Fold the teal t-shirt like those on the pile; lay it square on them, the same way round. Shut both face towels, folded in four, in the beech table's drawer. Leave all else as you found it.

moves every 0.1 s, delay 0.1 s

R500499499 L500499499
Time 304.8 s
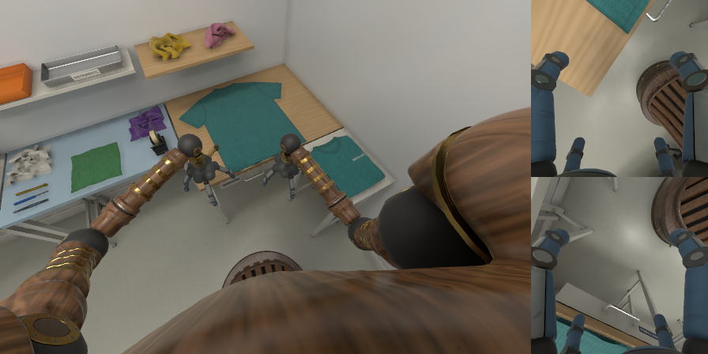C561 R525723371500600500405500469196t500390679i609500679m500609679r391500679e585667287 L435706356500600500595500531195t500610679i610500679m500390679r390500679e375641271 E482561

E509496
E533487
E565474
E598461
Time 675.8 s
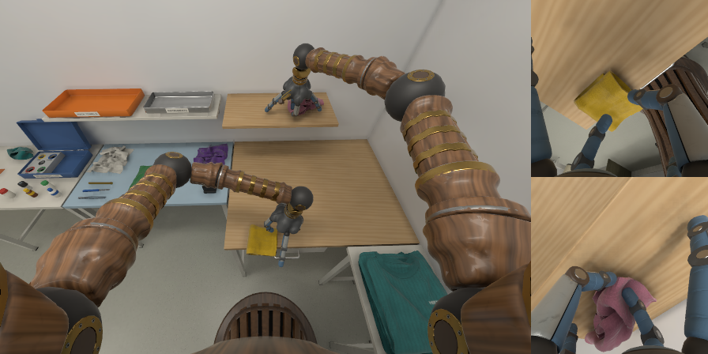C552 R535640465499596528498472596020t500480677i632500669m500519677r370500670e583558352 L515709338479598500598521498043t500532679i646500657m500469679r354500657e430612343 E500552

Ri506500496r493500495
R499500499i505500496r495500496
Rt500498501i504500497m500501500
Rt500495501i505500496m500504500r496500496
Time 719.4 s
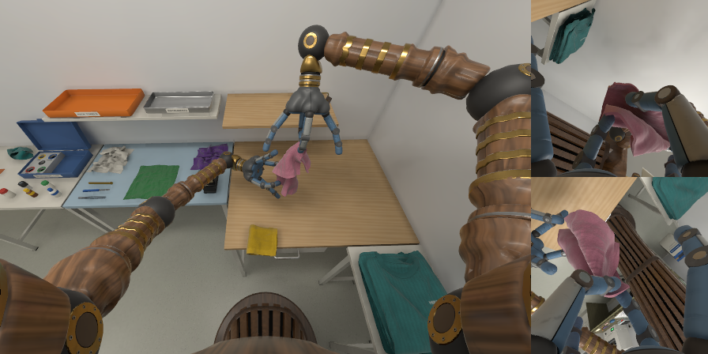C552 R530609364497587450496450414000t500490674i615500677m494509673r385500677e617550338 L516667378587489453548500588032t500527677i645500658m500475677r357500660e413639321 E500552

Lt500504503i505500496m500493504r496500496
Lm500487507r494500495
Lm500487507
Lt500499500i503500497m500501500r497500497
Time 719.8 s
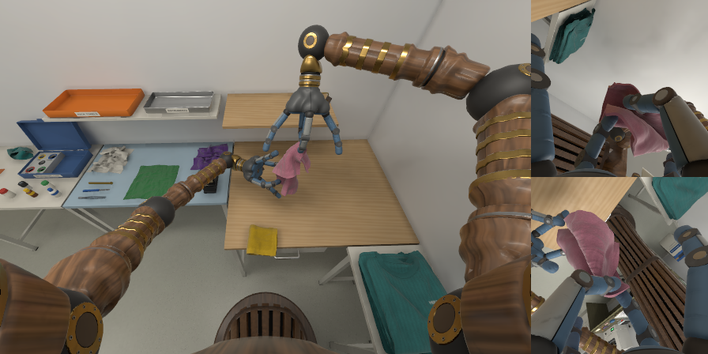C552 R530609364497587450496450414000t500490674i615500677m494509673r385500677e617550338 L516667378587489453548500588026t500524677i642500661m500479676r358500661e413639321 E500552

L500499498t500498500i503500497m500501501r498500498
Lt500495498i502500498m500505498
Lt500489495i499500500m500514493r501500500
Lt500500501i504500497m500501500r497500497
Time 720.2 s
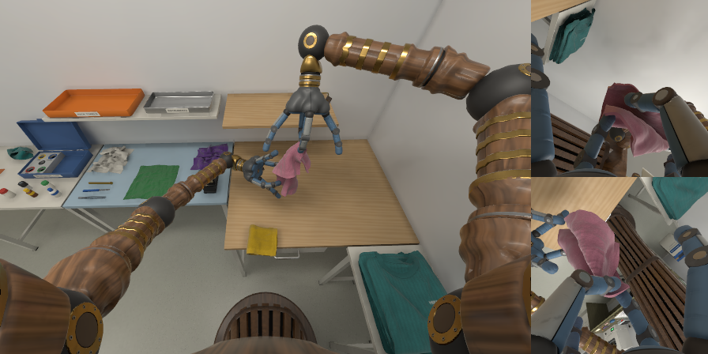C552 R530609364497587450495450414000t500490674i615500677m494509673r385500677e617550338 L516667378587489452548500588028t500524678i642500661m500477678r357500661e414639321 E500552

Lt500496498i502500498m500507497r498500498
Lt500505504i506500494m500492505r494500494
Lt500501501m500497502
Lt500496499i502500498m500505498r497500497
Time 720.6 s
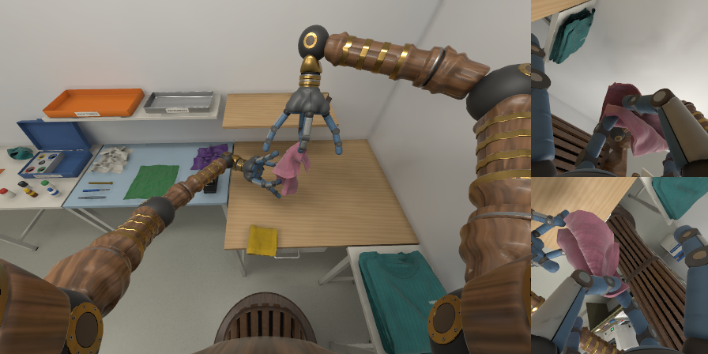C552 R530609364497587450495450414000t500490674i615500677m494509673r385500677e617550338 L516667378587489453548500588017t500520676i641500662m500483675r360500663e413639321 E500552

Lt500500501i505500495m500499501r495500495
Lt500495497i503500497m500507496r496500497
Lt500502502i506500495m500496503r493500494
Lt500498499m500501499r495500495
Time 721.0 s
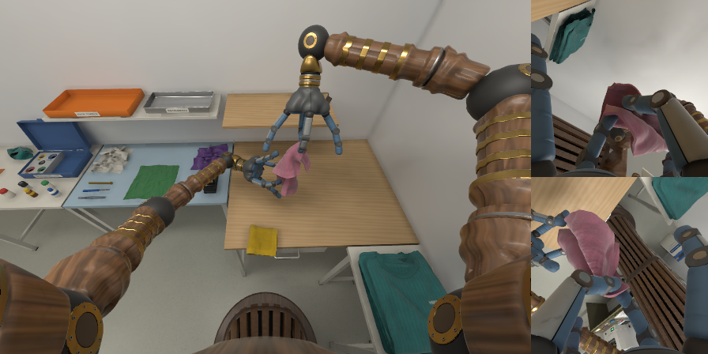C552 R530609364497587450496450414000t500490674i615500677m494509673r385500677e617550338 L516667378587489453548500588017t500519678i640500663m500483676r360500663e413639321 E500552

L500499498t500492496i503500498m500510494r501500500
Lt500500501i503500497m500498502r498500498
Lt500498499i501500499m500502499r499500500
Lt500495497i497500502m500508496r505500504
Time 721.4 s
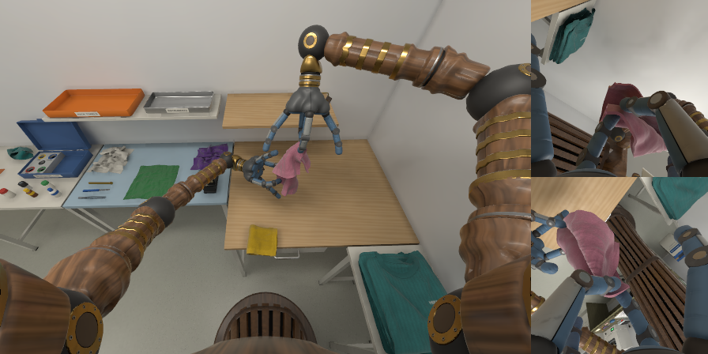C552 R530609364497587450495450414000t500490674i615500677m494509673r385500677e617550338 L516667378587489452548500588006t500514675i643500660m500488673r357500660e413639321 E500552

Lt500502502i502500498m500496503r499500499
Lt500501501i500501500m500500501r500500499
Lt500497499i495500504m500505498r498500498
Lt500503502i502500498m500495503r495500496
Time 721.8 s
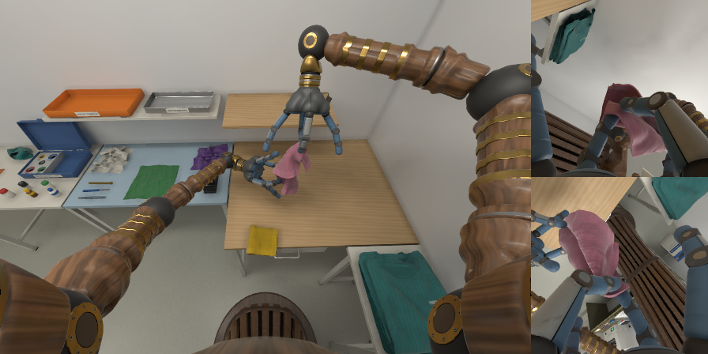C552 R530609364497587450495450414000t500490674i615500677m494509673r385500677e617550338 L516667378587489453548500588010t500516677i644500659m500486676r360500663e413639321 E500552

Lt500503502i502500498m500496503r494500494
Lt500499500i501500499m500502499r495500495
Lt500489494i493500506m500515491r501500501
Lt500488493i492500506m500517489r505500504
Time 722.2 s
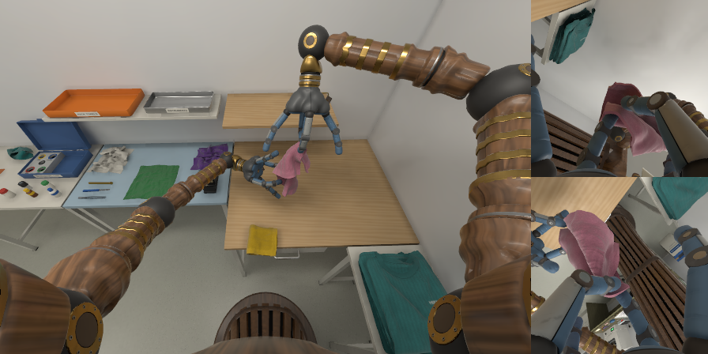C552 R530609364497587450496450414000t500490674i615500677m494509673r385500677e617550338 L516667378587489453548500588012t500517678i644500659m500485678r359500662e413639321 E500552

Lt500502503i503500497m500496504r493500494
Lt500498499i504500497m500503498r494500495
Lt500490494i499500501m500516490r498500498
Lt500482489i492500506m500525483r506500505
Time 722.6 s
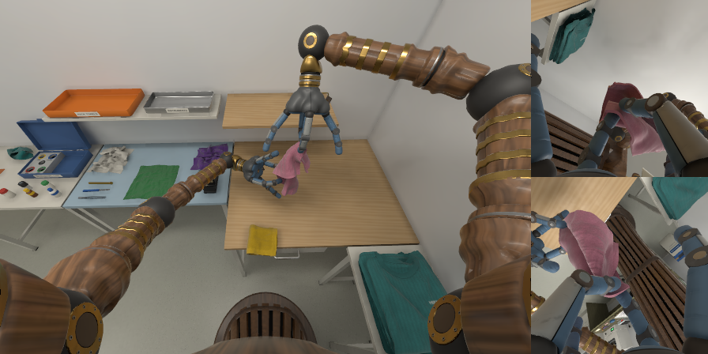C552 R530609364497587450496450414000t500490674i615500677m494509673r385500677e617550338 L516667378587489453548500588004t500513677i642500660m500489676r357500661e413639321 E500552

Lt500480487i492500506m500528479r508500507
L500498498t500479485i492500506m500530477r508500506
L500498498501500500500i492500505r508500506
L500499498t500479485i492500505r507500505
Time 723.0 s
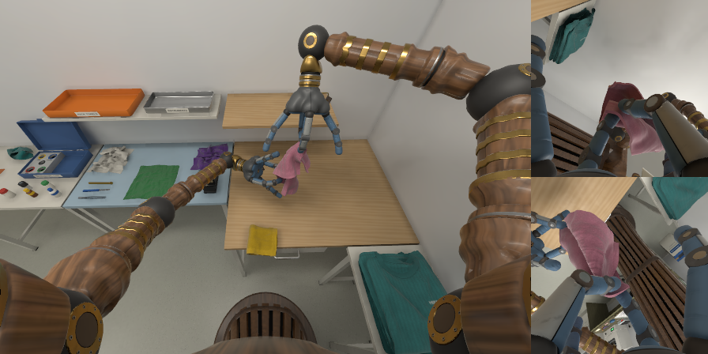C552 R530609364497587450495450414000t500490674i615500677m494509673r385500677e617550338 L516666378587489453548500588000t500511676i635500666m500491675r364500666e413639321 E500552

Li492500505r507500504
Li492500505r503500502
Li491500505r502500501
Li492500504r504500502
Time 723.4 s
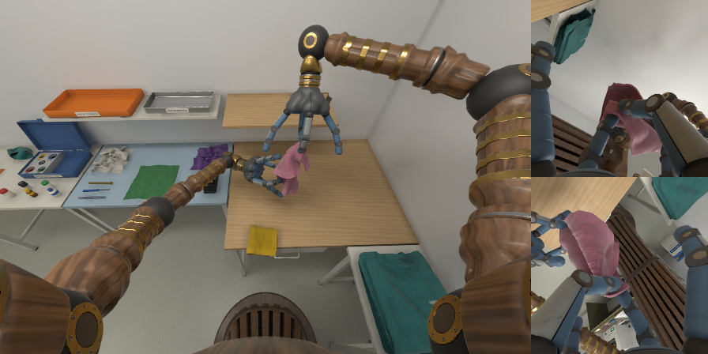C552 R530609364497587450495450414000t500490674i615500677m494509673r385500677e617550338 L516666378587490452548500588000t500510676i625500672m500491675r373500672e413639321 E500552

Lr503500502
Li496500502r504500502
Lr504500502
Lr502500501
Lr502500501
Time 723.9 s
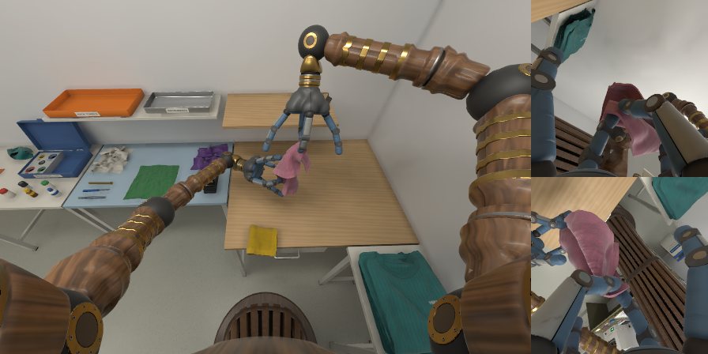C552 R530609364497587450496450414000t500490674i615500677m494509673r385500677e617550338 L516666378587490452548500588000t500510676i617500677m500491675r377500674e413639321 E500552

Lr502500501
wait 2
R501501497501499500500 L495496499501498502500r502500501
R503502496502498500500 L491493500502497505500
R503501494503498500500 L488492500503497506500
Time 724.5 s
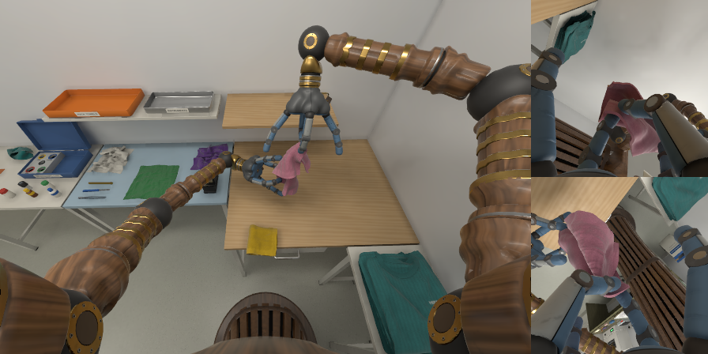C552 R530609364497587451496451413000t500490674i615500677m494509673r385500677e617550338 L515666378588492454546500589000t500510676i616500677m500491675r380500676e411639320 E500552

R503501494503498500500 L488492500503498506500
R505502495503497500500 L489492500503498507500r501500500
R505503495503497500500 L489490500503497507500
R505503495504497499500 L488490500503496507500r501500500
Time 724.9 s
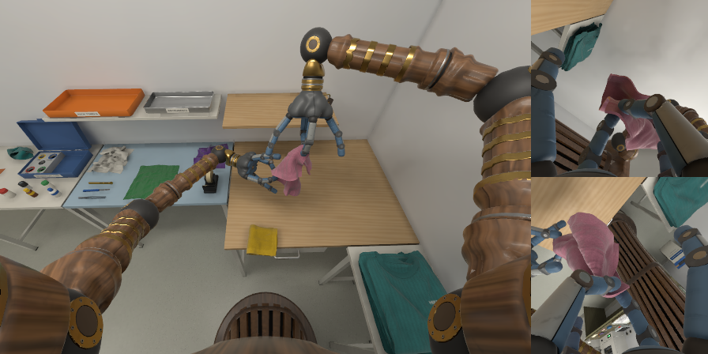C552 R532611362499589455500455411000t500489674i615500677m494509673r385500677e620550337 L511663379590503457543501590000t500510676i616500677m500491675r382500676e402638318 E500552

R504503494504497499500e504497497 L488490500504496507500r502500501
R503503494503497500500e503499498 L488489499504497507500r503500501
R504504494503497500500e503500498 L488488498503497508500
R504504495504497500500 L488487499503496509500
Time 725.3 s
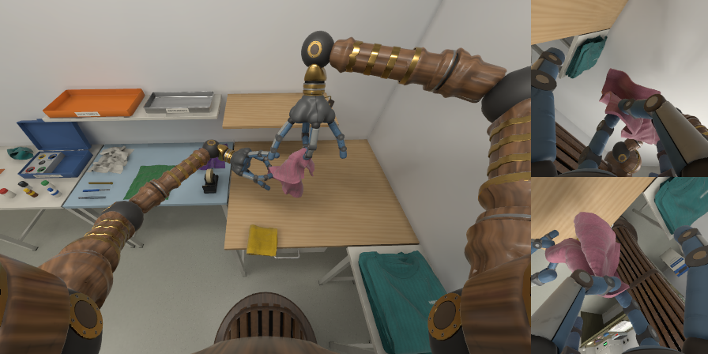C552 R534613361501591459504459409000t500489674i615500677m494509673r385500677e622549335 L506659380592515463538500593000t500511676i616500677m500491675r384500677e392635315 E500552

R503504495504497500500 L489487499504496509500
R503504495504498500500 L489486498504497509500
R503505495504498500500 L490486498503497509500
R503505495504498501500 L490485498503497509500
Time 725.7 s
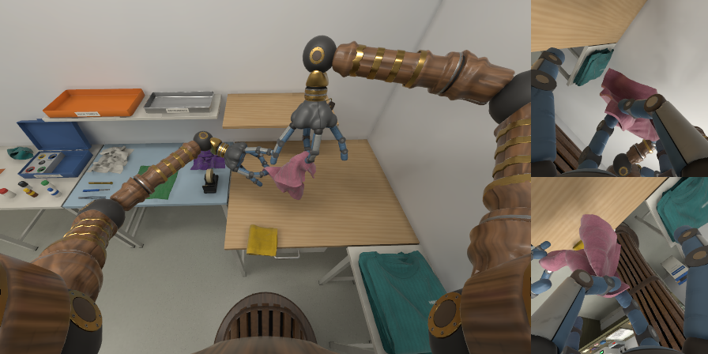C552 R536615359503594465507465407000t500489674i615500677m494509673r385500677e625548333 L501654380590530469532500595000t500511676i616500677m500491675r385500677e382629313 E500552

R503505495504498501500 L490485497503497510500
R502505495504498500500 L491484497503496510500
R502505495504497500500 L491484497503496510500
R502505495504497501500 L491483497502497510500
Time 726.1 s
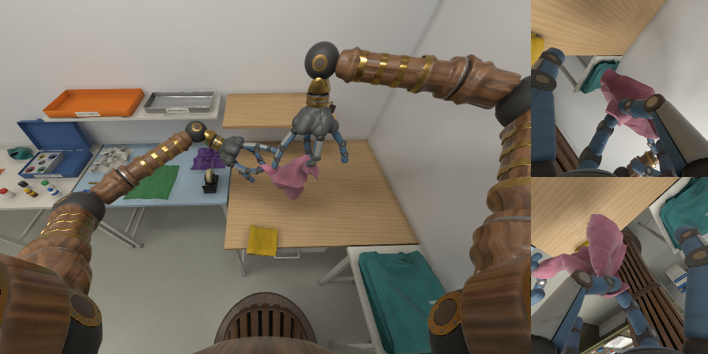C552 R537618358503596471510470405000t500489674i615500677m494509673r385500677e627549331 L496648379586545476527500596000t500511676i616500677m500491675r385500677e373619313 E500552

R502506496504498501500 L492483497502497510500
R502506496504498501500 L493484497503497510500
R502506496504498500500e501500499 L493483497503496510500
R501506496504498500500e501499499 L492483497503496510500
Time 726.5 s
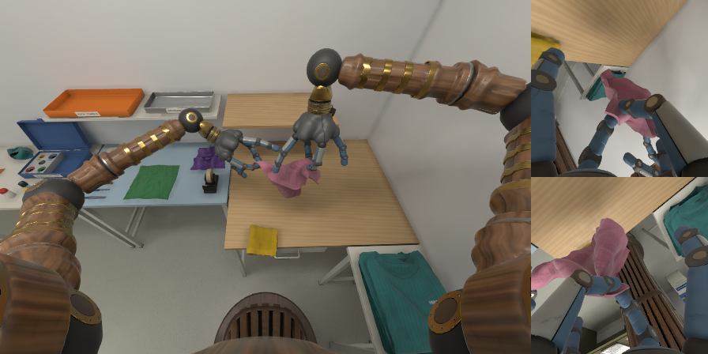C552 R538621357503597476514476404000t500489674i615500677m494509673r385500677e630550330 L493642379579558482521501598000t500511676i616500677m500491675r385500677e366607315 E500552

R501506496504498501500 L492484496503497510500e491463508
R500506496503498501500 L492484496502497510500e494464509
R500506497503498501500 L493484496501496510500
R500506498503498501500 L494484496501496510500
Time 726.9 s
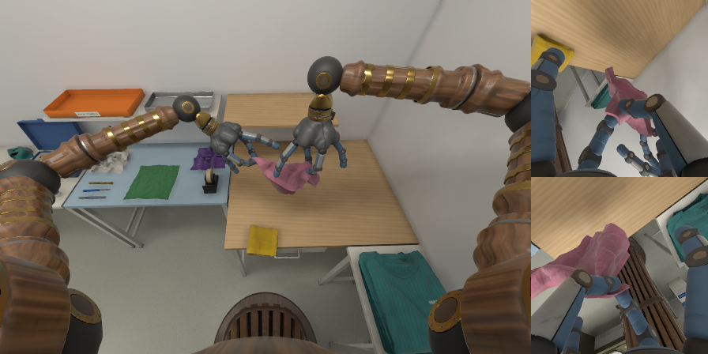C552 R538624356503598481517481403000t500489674i615500677m494509673r385500677e632551329 L489635378570571489516500599000t500511676i616500677m500491675r385500677e361591317 E500552

R500506497503499500500 L494485495501497510500
R499506497503499500500 L494485494501497509500
R498506497503498501500 L494486493501497509500
R498506497503498501500 L494486494501497509500
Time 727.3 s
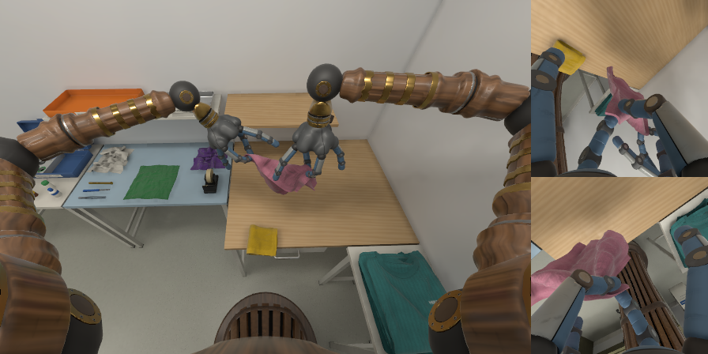C552 R537627355503599486519485403000t500489674i615500677m494509673r385500677e632552328 L485629376559580494510500599000t500511676i616500677m500491675r385500677e359576319 E500552

R499506497503499501500 L495486494501497508500
R499505498503499501500 L495487493500497508500
R499505498503499500500 L496488494500497508500
R498505498502499500500 L496488494501498507500
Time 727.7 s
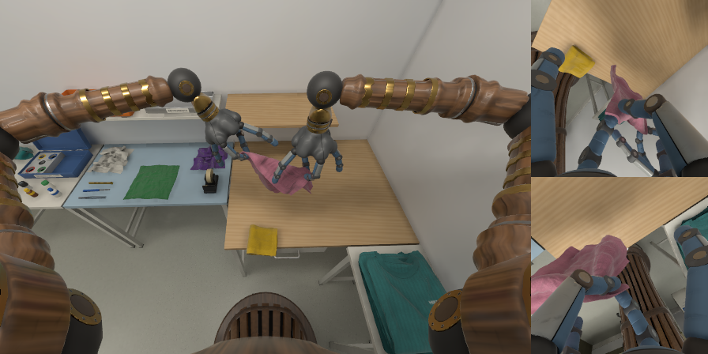C552 R537630355502599490522490403000t500489674i615500677m493509673r385500677e633554328 L482624374549587497505500600000t500511676i616500677m500491675r385500677e359563321 E500552

R498505498502499501500 L496488494501498507500
R498505498502499501500e498500501 L496489494501498507500
R498504498502499500500e498501502 L498490494500498506500
Re498502502 L499494496
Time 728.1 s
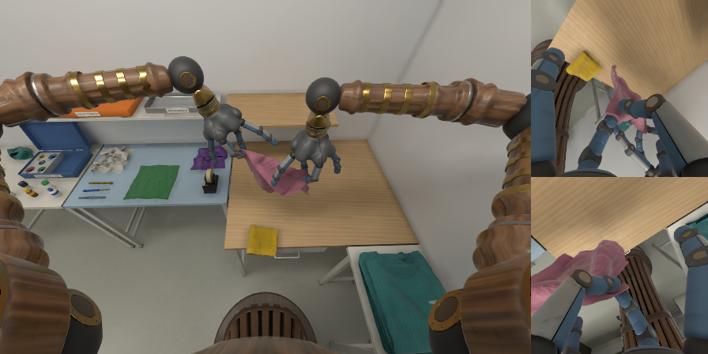C552 R536632355502600493523492403000t500489674i615500677m493509673r385500677e633554328 L480620372539592500502499600000t500511676i616500677m500491675r385500677e361552322 E500552

L499498499500499501500
hold
hold
Ri501500500 L500499498
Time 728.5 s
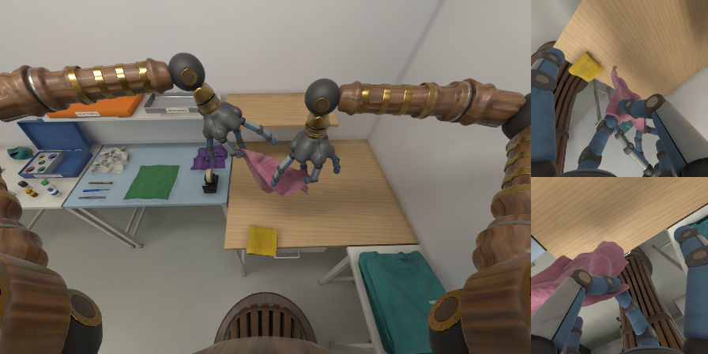C552 R535633355502600493523493403000t500489674i615500677m493509673r385500677e633554328 L480619372538593500500500600000t500511676i616500677m500491675r385500677e362549322 E500552

Rt500511493i508500496m507483488r492500496
R501499498t500498500i517500491m507500499r480500489
Rt500490504i522500487m507512505r480500489
Rt500488505i518500489m507514506r480500486
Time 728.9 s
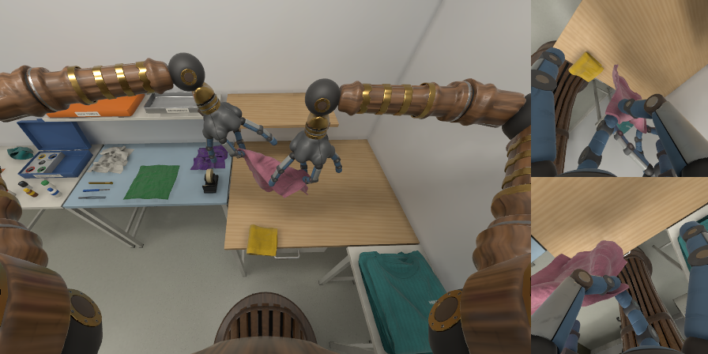C552 R536632355502600493523493403003t500487674i626500672m494510673r373500671e633554328 L480619372538593500500500600000t500511676i616500677m500491675r385500677e362549322 E500552

Rt500489505i514500490m505515506r485500489
Rt500493502i510500492m501509503
Rt500497500m500504501
R501499499m499501500
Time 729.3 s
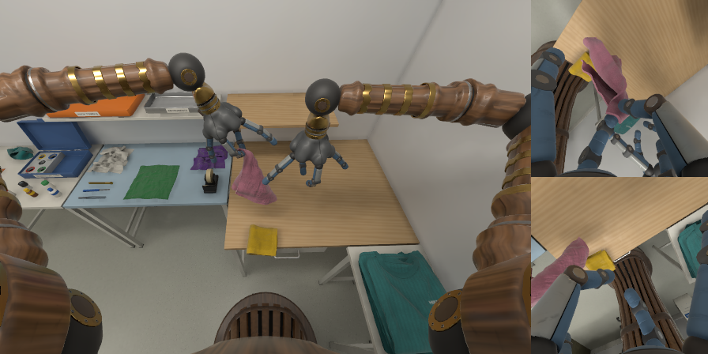C552 R536632355502600493524493403030t500475679i643500660m501525679r355500658e633554328 L480619372538593500500500600000t500511676i616500677m500491675r385500677e362550322 E500552

hold
Rt500498500m499502500
Rm500503500
R501499499t500498500
